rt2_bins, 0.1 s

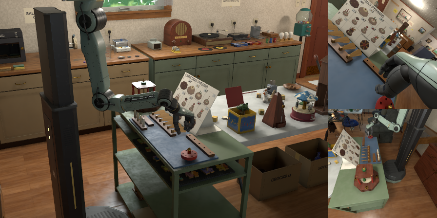R 458 -252 932, 7 2 -100, 99 12 7, 33, tips 20 30 149, 30 82 150, 8 82 150, -13 48 80. Base. Camera -529 -1707 1772, 47 79 -38, 86 -51 1

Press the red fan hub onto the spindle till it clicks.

0 124 111 123 128 128 122 181 128 128 128 128 128 128 128 128 128 128 128 128 128 128 128
